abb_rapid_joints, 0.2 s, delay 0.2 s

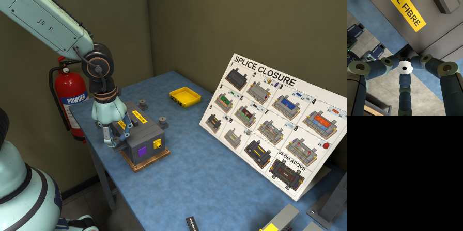R joints 15 -4 138 4 38 53, 268 -76 113, 0 0 -100, 33 -94 0, 19, tips 0 -18 146, 15 9 146, -15 9 146. Torso joints 259. Base. Camera 121 -600 581, 46 66 -60, 81 -59 -2
MoveAbsJ [15.3,-4.2,137.9,3.7,38.1,52.6], vmax, fine, tool0;
g_MoveTo 19.3;
Set_thumb [0.0,-18.3,146.1];
Set_index [14.5,9.1,146.0];
Set_middle [-15.2,8.8,146.1];
Set_torso [259.0];
Set_base [0.0,0.0,0.0];

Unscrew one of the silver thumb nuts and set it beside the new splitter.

MoveAbsJ [15.4,-4.4,137.9,3.8,38.5,0.9], vmax, fine, tool0;
g_MoveTo 4.6;
Set_thumb [0.0,-7.5,141.2];
Set_index [3.4,0.6,139.9];
Set_middle [-1.9,1.6,139.2];
Set_base [-0.1,-0.1,0.0];
